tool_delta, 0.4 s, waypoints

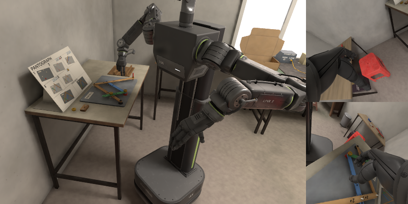R -176 578 1316, 0 100 1, -1 1 -100, 35, tips 12 16 105, 20 63 105, 6 63 105, -8 34 56, -18 33 50. L 133 424 468, 0 100 1, 98 0 17, 81, tips 13 10 103, 18 -89 104, 3 -90 105, -11 -90 102, -24 -88 86. Base. Camera 699, 3 52 85, 100 -6 0

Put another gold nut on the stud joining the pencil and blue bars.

R495492505499501500499t500500500i500499500m500500500r500500500l500500499 L510496495500499500500 B491420496
